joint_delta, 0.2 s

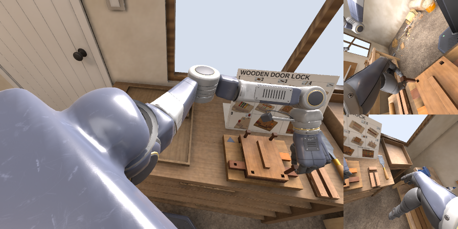R joints 50 85 -56 99 63 -97 37, 530 -241 329, 0 0 -100, 100 0 0, 96, tips 15 -12 123, 21 106 124, 4 106 125, -13 107 122, -28 104 102. L joints 14 82 -88 55 124 -75 -106, 530 -31 148, 19 -24 -95, 69 72 -4, 5, tips 15 -33 124, 16 -60 126, 6 -45 64, -10 -42 56, -22 -42 52. Torso joints 606. Base. Head 54 49. Camera 81 60 644, 38 53 -76, 81 -59 0

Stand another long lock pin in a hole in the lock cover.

Rt500500500 L489487500488492506488495t501489497i501511497m500500500r500500500l501501500 B500500500 E499500
